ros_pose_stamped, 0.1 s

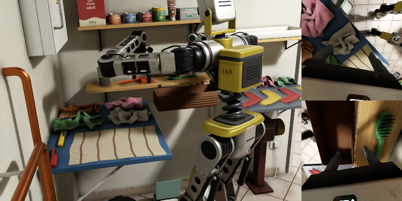R 496 -295 160, 12 -3 -99, 96 -24 13, 70. L 400 161 212, 0 0 -100, -100 0 0, 110. Base. Camera -791 1056 588, 74 -59 -31, -64 -77 -5
right_pose: {position: {x: 0.4958, y: -0.2951, z: 0.1598}, orientation: {x: 0.787, y: 0.613, z: 0.041, w: 0.049}}
right_gripper: {position: 0.0699}
left_pose: {position: {x: 0.4004, y: 0.1607, z: 0.2122}, orientation: {x: -0.708, y: 0.706, z: 0.000, w: 0.001}}
left_gripper: {position: 0.1100}
base: {forward: 0.0000, left: 0.0000, turn_left: 0.000}

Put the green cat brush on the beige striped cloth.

right_pose: {position: {x: 0.5161, y: -0.3168, z: 0.1559}, orientation: {x: 0.798, y: 0.599, z: 0.042, w: 0.059}}
right_gripper: {position: 0.0674}
left_pose: {position: {x: 0.4003, y: 0.1609, z: 0.2121}, orientation: {x: -0.708, y: 0.706, z: 0.000, w: 0.001}}
